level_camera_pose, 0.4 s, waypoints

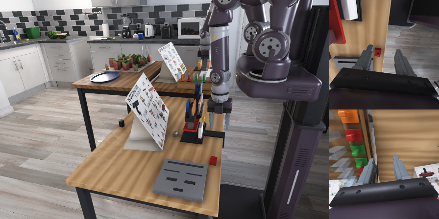R 249 366 1376, -1 100 -1, -13 -1 -99, 43. L 222 463 788, 6 100 -3, 93 -7 -35, 54. Base. Camera 607, -2 43 90, 100 3 0
R562592594499600499487499401043 L555616447506600497593493465054 B500500500

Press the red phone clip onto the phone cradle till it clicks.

R562591594499600500487500401043 L548635430500600500594500465054
